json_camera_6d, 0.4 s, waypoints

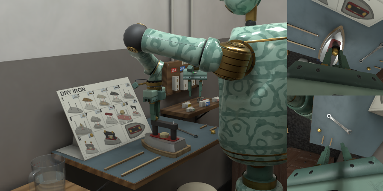R 248 -7 1671, 2 98 19, -98 -1 19, 35. L 48 89 1466, 3 98 20, 54 -19 82, 21. Base. Camera 525, -3 -98 -21
{"right": {"position": [0.248, -0.007, 1.671], "rotation": [-0.190, 0.194, -0.962, -0.982, -0.014, 0.191], "gripper": 0.035}, "left": {"position": [0.048, 0.089, 1.466], "rotation": [-0.841, -0.083, 0.535, 0.540, -0.187, 0.821], "gripper": 0.021}, "base": [0.000, 0.000, 0.000]}

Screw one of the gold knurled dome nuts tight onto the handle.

{"right": {"position": [0.247, -0.007, 1.671], "rotation": [-0.190, 0.194, -0.962, -0.982, -0.013, 0.191], "gripper": 0.035}, "left": {"position": [0.048, 0.090, 1.466], "rotation": [-0.535, -0.154, 0.831, 0.844, -0.136, 0.518], "gripper": 0.015}, "base": [0.000, 0.000, 0.000]}
